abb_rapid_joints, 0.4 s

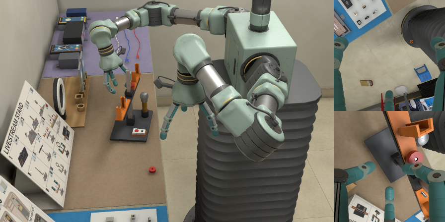R joints 83 37 -83 82 -123 120 71, 518 -213 973, -23 11 -97, -38 91 19, 54, tips 0 -36 147, 27 18 146, -31 18 147. L joints 120 72 -81 127 -119 149 -90, 303 350 1189, 0 0 -100, 0 -100 0, 142, tips 0 82 147, 71 -41 147, -71 -41 147. Torso joints 404. Base. Camera 433 1345 1959, -6 -81 -59, -100 8 -1
T_ROB_R: MoveAbsJ [83.2,37.0,-82.7,82.0,-122.9,120.0,71.1], vmax, fine, tool0;
T_ROB_R: g_MoveTo 53.8;
T_ROB_R: Set_thumb [0.0,-36.3,146.7];
T_ROB_R: Set_index [27.0,18.0,145.7];
T_ROB_R: Set_middle [-31.0,18.2,146.8];
T_ROB_L: MoveAbsJ [120.3,72.5,-81.3,126.7,-119.5,149.3,-89.6], vmax, fine, tool0;
T_ROB_L: g_MoveTo 142.1;
T_ROB_L: Set_thumb [0.0,82.0,146.6];
T_ROB_L: Set_index [71.1,-41.0,146.5];
T_ROB_L: Set_middle [-71.1,-41.0,146.5];
Set_torso [404.1];
Set_base [0.0,0.0,0.0];

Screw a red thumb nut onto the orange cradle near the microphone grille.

T_ROB_R: MoveAbsJ [82.5,40.3,-82.1,87.1,-122.8,119.9,73.0], vmax, fine, tool0;
T_ROB_R: g_MoveTo 57.8;
T_ROB_R: Set_thumb [0.0,-36.9,146.9];
T_ROB_R: Set_index [34.3,17.9,147.2];
T_ROB_R: Set_middle [-30.7,17.9,146.8];
T_ROB_L: MoveAbsJ [120.4,72.5,-81.2,126.8,-119.4,149.4,-89.5], vmax, fine, tool0;
Set_base [-0.1,0.0,0.0];
